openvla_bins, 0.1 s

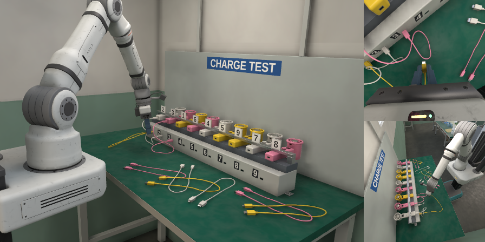R -149 45 1375, 13 96 25, 12 24 -96, 11. Base. Camera 472, 2 -97 -23

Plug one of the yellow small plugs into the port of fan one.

142 123 137 128 110 124 0 128 128 128
